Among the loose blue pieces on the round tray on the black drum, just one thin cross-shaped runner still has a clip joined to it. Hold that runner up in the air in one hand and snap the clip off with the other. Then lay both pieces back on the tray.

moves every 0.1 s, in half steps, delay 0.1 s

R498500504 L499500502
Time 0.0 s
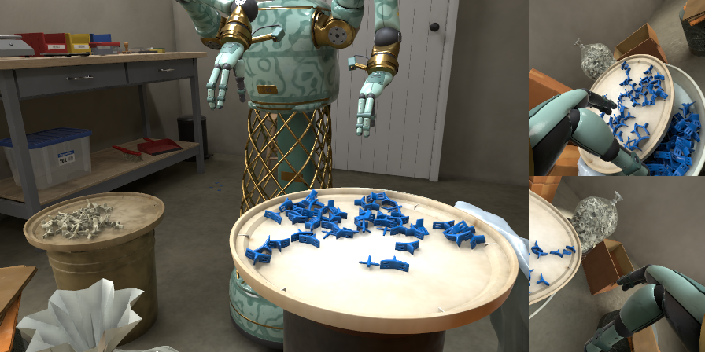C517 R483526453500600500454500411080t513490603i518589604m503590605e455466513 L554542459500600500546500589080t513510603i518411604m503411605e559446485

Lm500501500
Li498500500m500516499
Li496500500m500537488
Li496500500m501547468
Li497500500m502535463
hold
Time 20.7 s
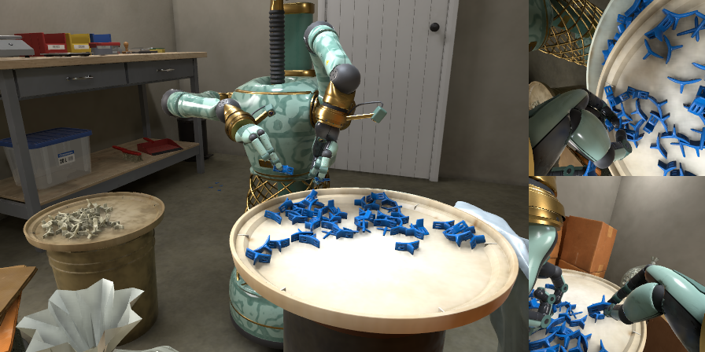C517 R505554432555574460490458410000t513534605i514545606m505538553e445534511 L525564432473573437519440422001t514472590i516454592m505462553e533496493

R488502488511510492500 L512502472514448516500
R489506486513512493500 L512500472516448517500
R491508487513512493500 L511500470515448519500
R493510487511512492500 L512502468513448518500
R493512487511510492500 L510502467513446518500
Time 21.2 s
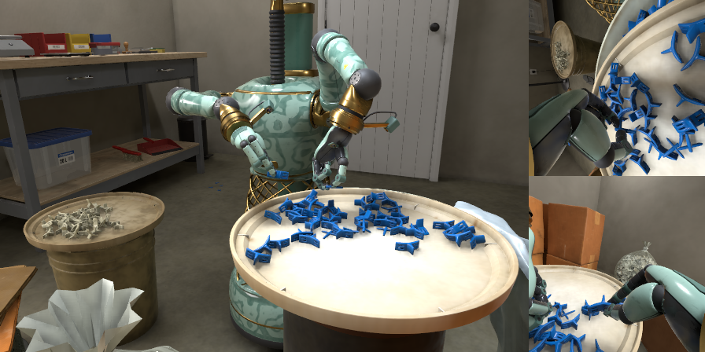C517 R502556428556574463478470407000t513534605i514545606m505538553e448532510 L528564424491579440565459436001t514472590i516454592m505462553e536501485

R493514487511510492500 L510500467513446518500e517522470
R496514487511512492500 L510502467514448516500e519522471
R496516487511512492500 L510504467516448517500e515526470
R496520487512510490500 L511504465515448519500e512530470
R495524488512510490500 L511506465513448518500t500492495i501505497
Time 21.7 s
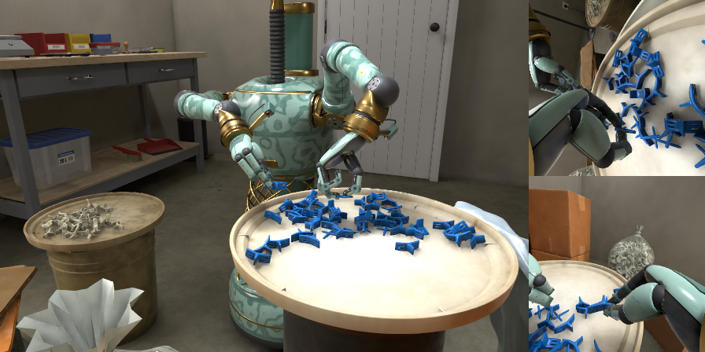C517 R500560423558573465466483407000t513534605i514545606m505538553e453534508 L532566414505588452594479472001t514472590i516454592m505462553e540506478

R496526489511512492500 L511506465513448518500
R498530490510510494500 L512508463513448518500
R498532490507508495500 L512510463513448518500
R498532495507508495500 L512516463513446518500
R499532497506506496500 L512520463514448516500
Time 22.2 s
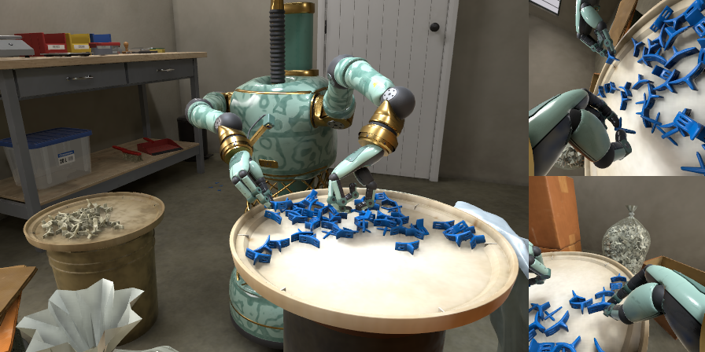C517 R500568419561572467457494410000t513534605i514545606m505538553e460539506 L535569404510595470598496520001t514472590i516454591m505462553e543514472

R499530502504504497500 L511524470513454515500
R498524504 L510528476509462513500
R499518506 L505532485506474510500
R499512506 L504532493504484504500
R499512506 L500526500
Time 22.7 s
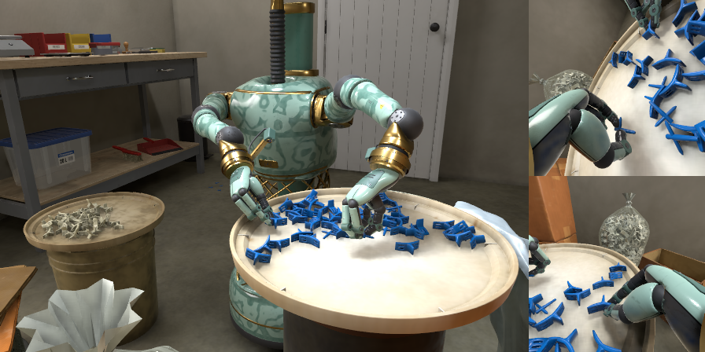C517 R500575417561572467455497411000t513534605i514545606m505538553e464543506 L538577396507598483585503553001t514472590i516454591m505462553e546524467

R498512508 L498516504
R498508508 L500508504
R498504508 L499504506
L499502506
R500500509
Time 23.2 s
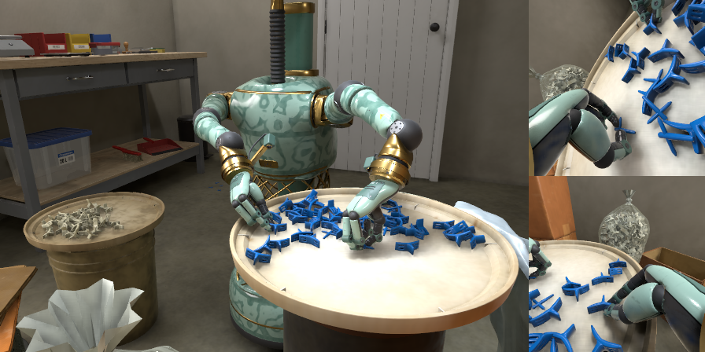C517 R500578417561572467455497411000t513534605i514545606m505538553e464545506 L538580396507598484584503554001t514472590i516454591m505462553e546527466

hold
hold
hold
hold
hold
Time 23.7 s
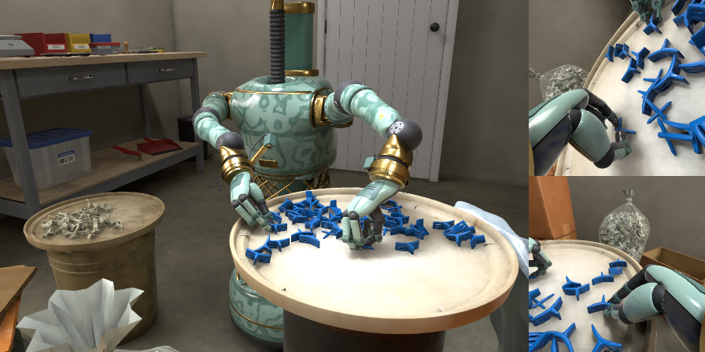C517 R500578417561572467455497411000t513534605i514546606m505538553e464545506 L538580395507598484584503554001t514472590i516454591m505462553e546527466

L500498509
hold
hold
hold
Rt501505499i501494498 Lt500496498i501503499
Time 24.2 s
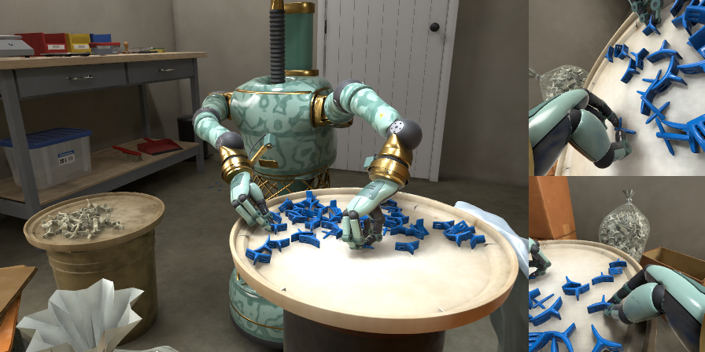C517 R500578417561572467455497411000t513534605i514546606m505538553e464545506 L538580396507598484584503554001t514472590i516454591m505462553e546526466

R499498506t500501500i500499500 Lt500499500i500501500
Rt500499500i500501500 Lt500501500i500499500
R500498509t500498500i500503500 Lt500503500i499497500
Rt500496499i500504499 Lt500504500i499496500
Rt500493499i499507499m500500502 Lt500507500i499491500m500500502
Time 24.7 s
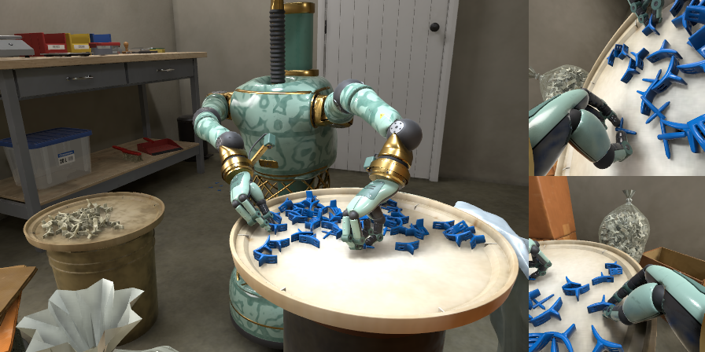C517 R500577417561572467455497411000t513532605i514548606m505537553e464545506 L538580396507598484584503554004t514474591i515452592m505462553e546526466

Rt500493500i499507500 Lt500509501i499488500m500501505
Rm500499506 Lt500506501i499490500m500500505
Rm500500504 Lt500502500m500500505
Rm500501503 Lt500500499m500500505
Rm500501503
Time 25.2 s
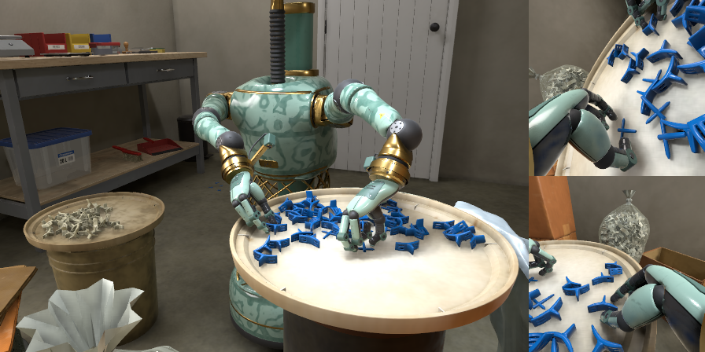C517 R500577417561572467455497411009t512525605i513555606m505537558e464545506 L538580396507598484584503554018t514482591i514440592m505463559e546526466

Rm500500502 L499498506
R499496506 L499496506
Rm500500501
R500492509m500500501 L499492506
R496484512 L499482506
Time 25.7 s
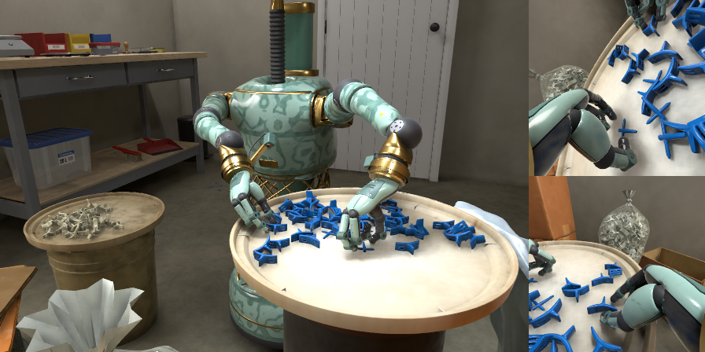C517 R500577417561572467455497411009t512524605i513555606m505537561e465545506 L538580396507598484584503554018t514482590i514439592m505463562e546526466

R493470514 L498468508
R490454520m500499501 L498450513
R491440527 L501436521
R490430538 L503428535
R492430543 L504430542
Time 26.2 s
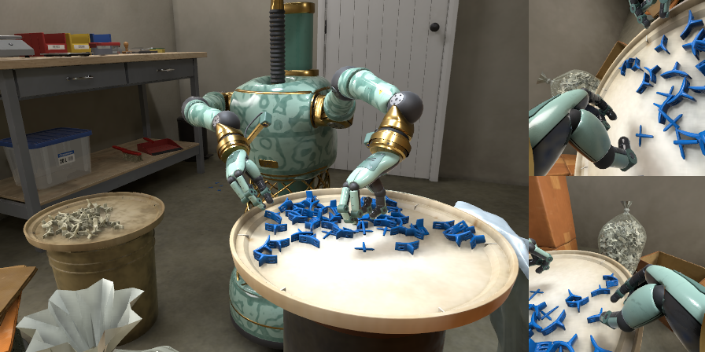C517 R498565421561572467455497411009t512524605i513555606m505536562e458538507 L538567399507598483584503554018t514482590i514439592m505463562e545520468

R495444542 L505446545
R498460535 L505464540
R500474527 L502478532e499474520
R501484521 L500488522
L501494512500500500500
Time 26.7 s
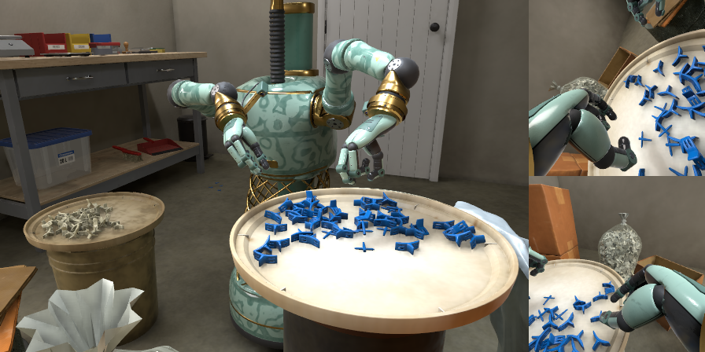C517 R497553429561572467455497411009t512524605i513555606m505536562e449528511 L539556408507598483584503554018t514482590i514439592m505463562e542506477

hold
hold
hold
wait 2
L497498501
hold
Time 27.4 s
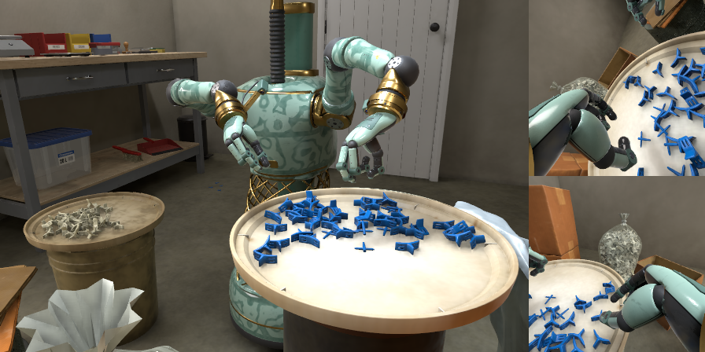C517 R497553430561572467455497411009t512524605i513555606m505536562e448527511 L539555409507598483584503554018t514482590i514439592m505463562e542505478

hold
hold
hold
hold
hold
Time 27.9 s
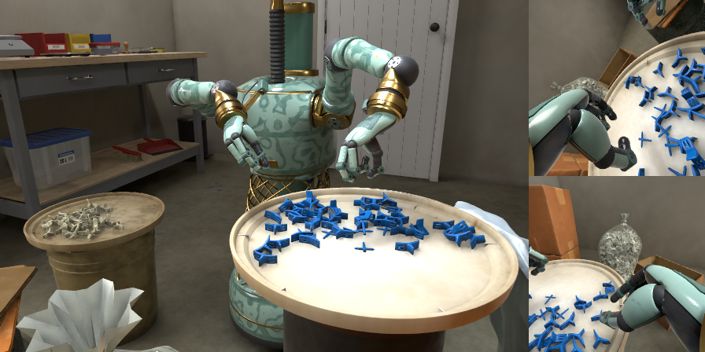C517 R497553430561572467455497411009t512524605i513555606m505536562e448527511 L539555408507598483584503554018t514482590i514439592m505463562e542506478

hold
hold
hold
hold
hold
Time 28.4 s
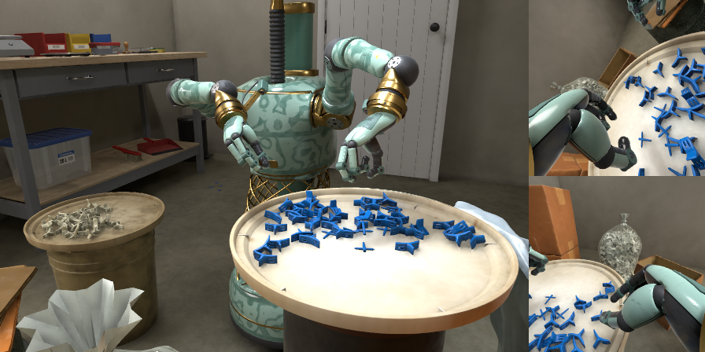C517 R497553430561572467455497411009t512524605i513555606m505536562e448527511 L539555408507598483584503554018t514482590i514439592m505463562e542506478

done
